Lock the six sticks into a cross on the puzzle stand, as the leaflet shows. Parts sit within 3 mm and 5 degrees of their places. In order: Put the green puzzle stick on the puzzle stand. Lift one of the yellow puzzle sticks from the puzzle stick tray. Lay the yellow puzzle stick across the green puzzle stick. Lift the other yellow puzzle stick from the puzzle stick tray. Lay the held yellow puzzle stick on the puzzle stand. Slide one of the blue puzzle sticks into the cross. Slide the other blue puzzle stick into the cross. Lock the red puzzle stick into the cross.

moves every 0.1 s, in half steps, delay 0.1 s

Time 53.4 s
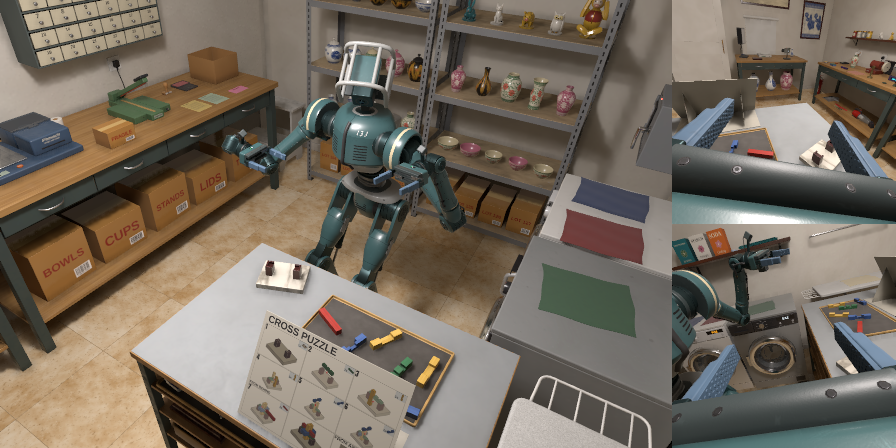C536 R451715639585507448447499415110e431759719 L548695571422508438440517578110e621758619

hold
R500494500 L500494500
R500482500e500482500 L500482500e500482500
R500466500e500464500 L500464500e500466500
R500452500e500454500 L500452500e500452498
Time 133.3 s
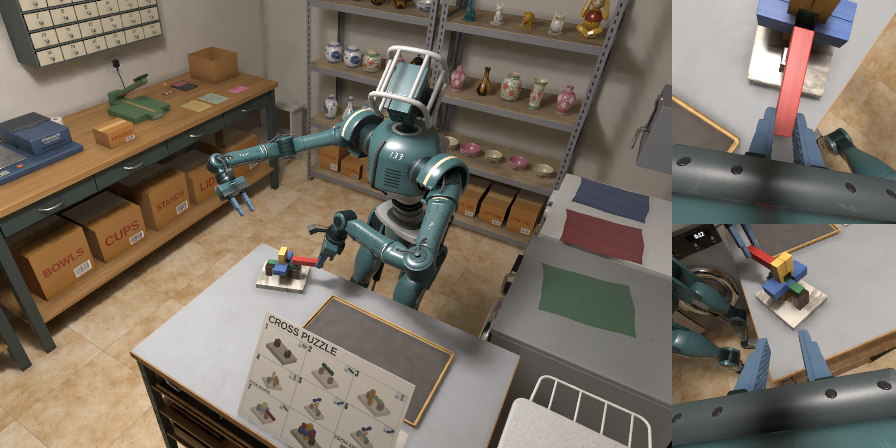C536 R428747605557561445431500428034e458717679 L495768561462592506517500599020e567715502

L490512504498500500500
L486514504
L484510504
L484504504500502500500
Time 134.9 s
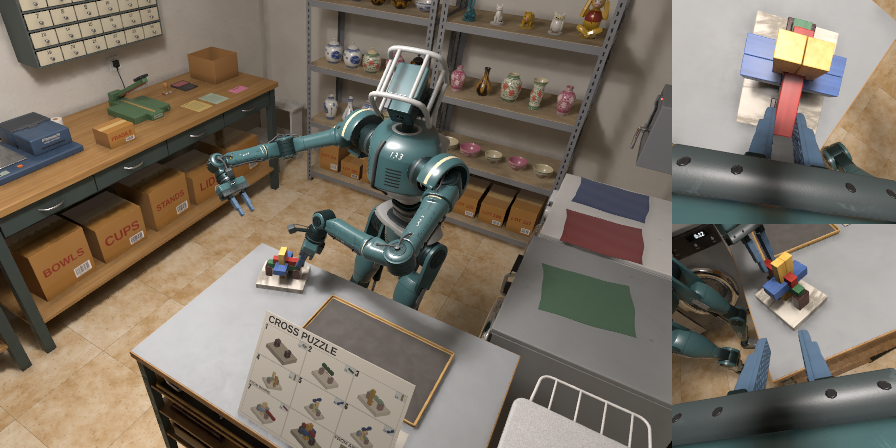C536 R428747605557562445431500428034e458717679 L477771564462592506517501598020e553715510

L482502504
L488502502
L494502500
hold
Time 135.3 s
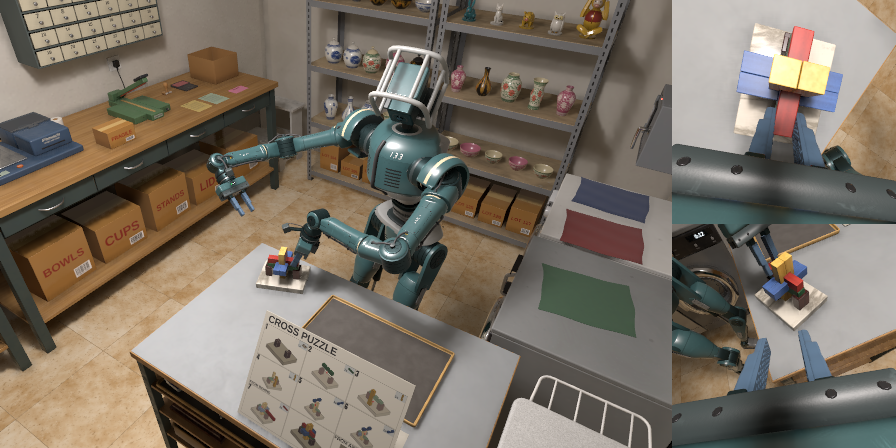C536 R428747605557561445431500428034e458717679 L473771565462592506517501598020e551715512

hold
L500502500500500500513
hold
hold
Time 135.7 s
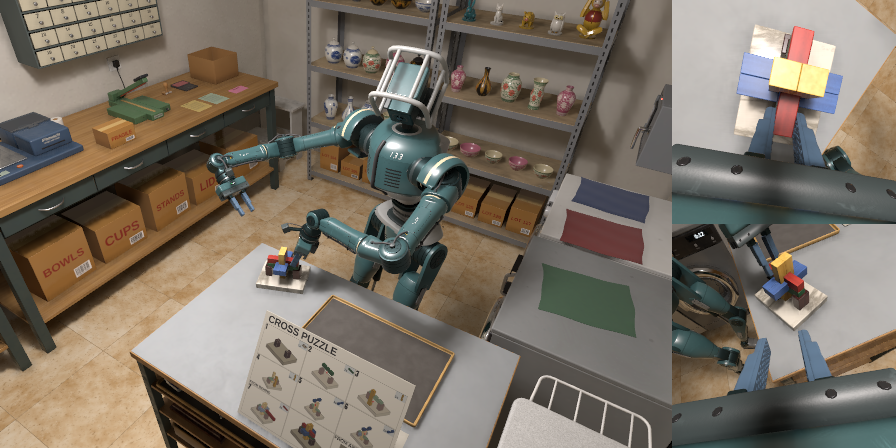C536 R428747605557561445431500428034e458717679 L473771565462592506517501598025e551715512

hold
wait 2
L500490500
L502478502
L510462504
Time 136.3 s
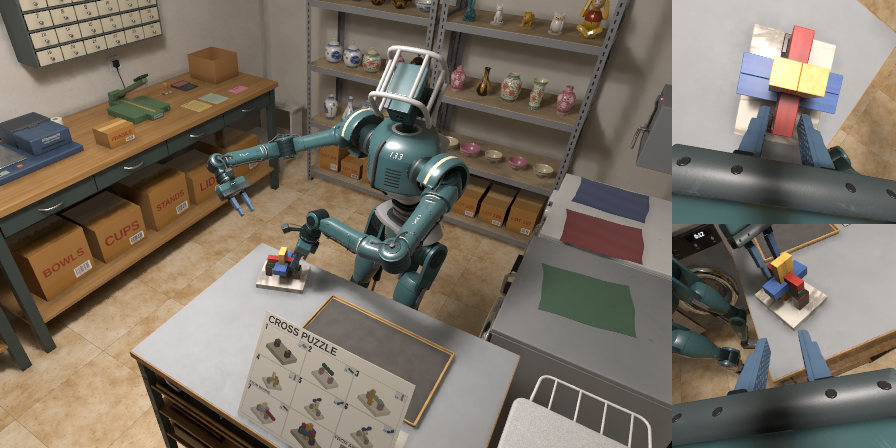C536 R428747605557561445431500428034e458717679 L473770565462592506518501598033e551715512

L522450510500498500540
L544446518500498500540
L566450528500500500540
L582454534502500500540
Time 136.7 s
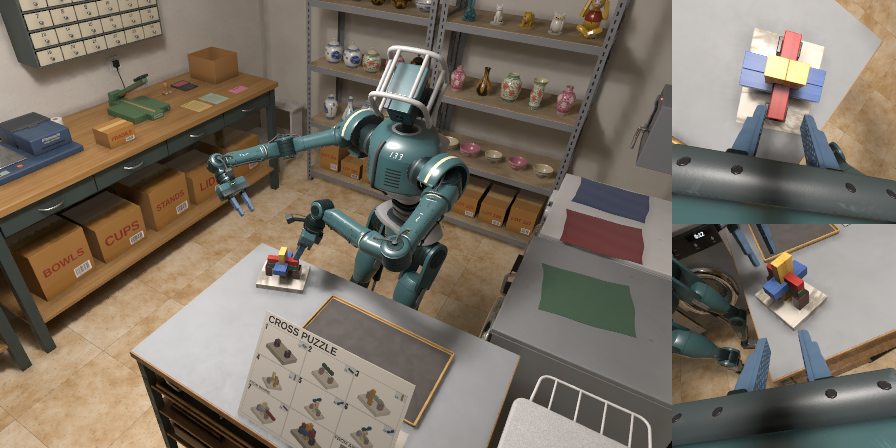C536 R428747605557561445431500428034e458717679 L478761567462592506517501599046e552711509

L590456538502500500540
L584462536502500498540
L570470530500500498538e504486492
L548480520e500484494
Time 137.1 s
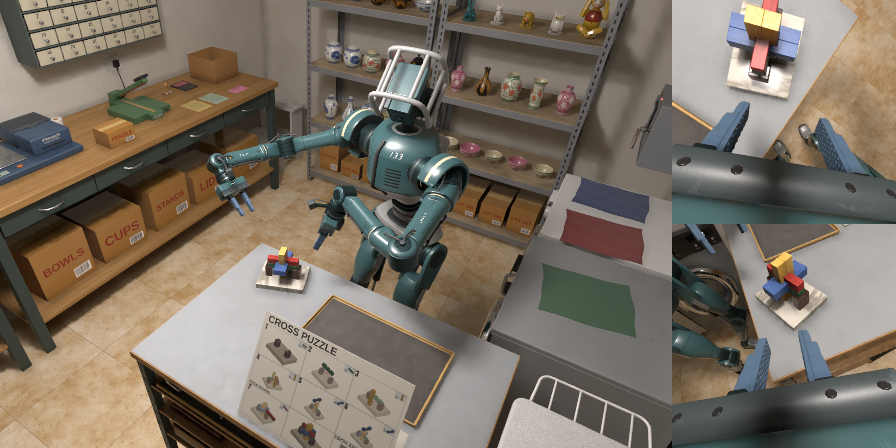C536 R428747605557561445431500428034e458717678 L496752574461592506517500599082e555709506

L530488512e500492496
L514496506
hold
L500500502
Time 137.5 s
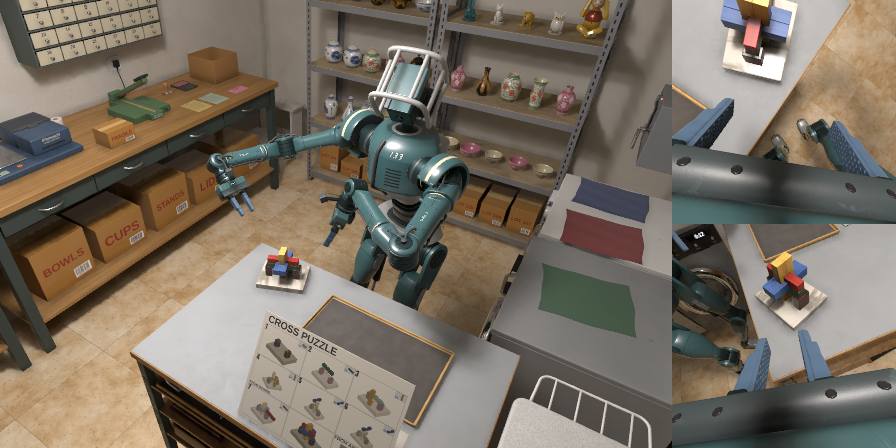C536 R428747605557561445431500428034e458717678 L503748577462592506516500599110e555707506

hold
hold
hold
hold
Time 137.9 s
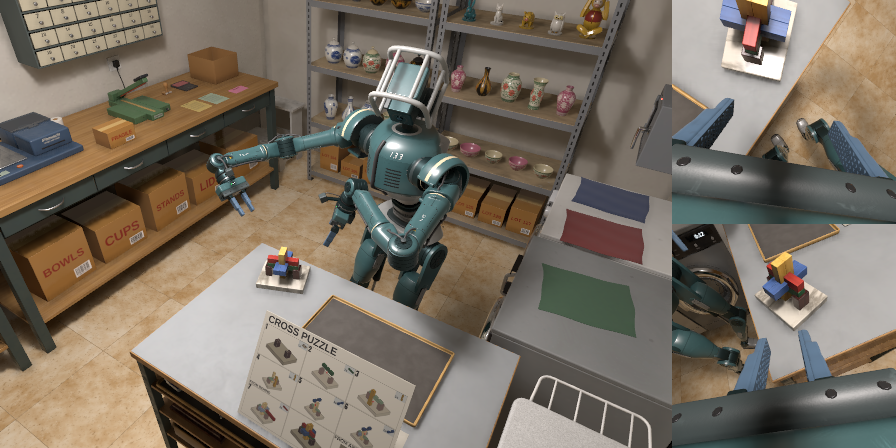C536 R428747605557561445431500428034e458717679 L503748577462592506516500599110e555707506

hold
hold
hold
hold
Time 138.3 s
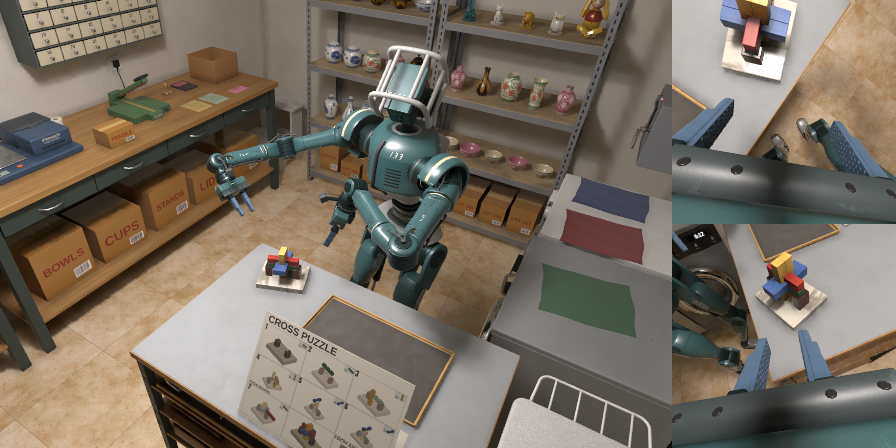C536 R428747605557561445431500428034e458717679 L503748577462592506516500599110e555707506

done
